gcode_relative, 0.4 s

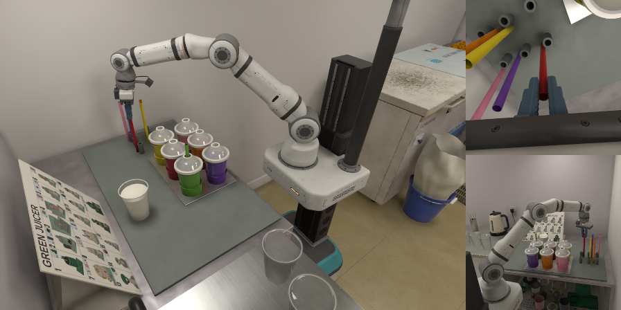R 604 -433 194, 10 -3 -99, 31 95 0, 11. Base. Camera 803 656 757, -43 -68 -59, -84 54 1

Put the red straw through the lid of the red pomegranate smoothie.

G91 G1 X0.9 Y0.7 Z37.8 A0.0 B0.0 C0.0 S9.9
